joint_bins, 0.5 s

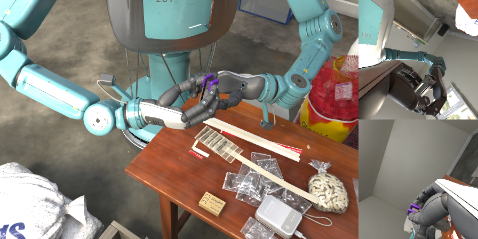R joints 77 45 -84 98 27 33 140, 542 -20 298, -36 87 33, 91 40 -6, 18, tips 15 29 124, 20 62 125, 4 63 125. L joints 49 32 -49 98 -29 46 -17, 533 -16 258, 59 -76 28, 80 60 -8, 37, tips 15 -21 125, 21 -73 126, 4 -73 126. Torso joints 94. Camera 988 -169 725, -65 14 -75, 20 98 0

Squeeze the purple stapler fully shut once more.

30 117 228 176 168 55 24 8 128 128 128 128 128 128 128 128 128 86 124 135 171 111 43 107 104 128 128 128 128 128 128 128 128 128 128
